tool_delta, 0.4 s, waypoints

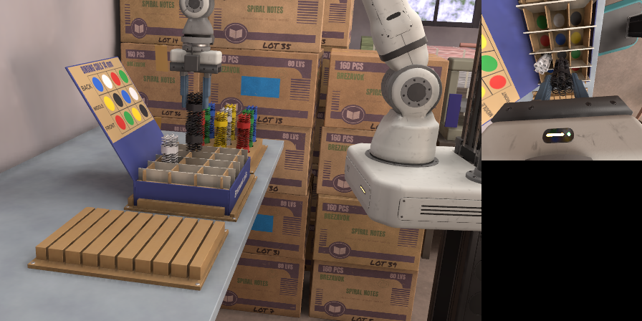R -97 220 1220, 0 100 -1, 99 0 -17, 38. Base. Camera 447, 1 28 96, 100 -4 0

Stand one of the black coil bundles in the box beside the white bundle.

R501501547500500501498 B500500500
